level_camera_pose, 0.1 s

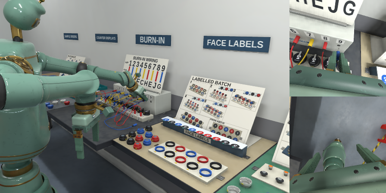R -188 371 705, -1 100 0, -20 0 -98, 110. L -2 414 1394, 53 71 47, 66 0 -75, 11. Base. Camera 528, 0 28 96, 100 1 0
R453593426499600500480500402110 L500603598553571547566500425011 B500500500

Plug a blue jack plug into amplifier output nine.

L501608599553571546566500425000
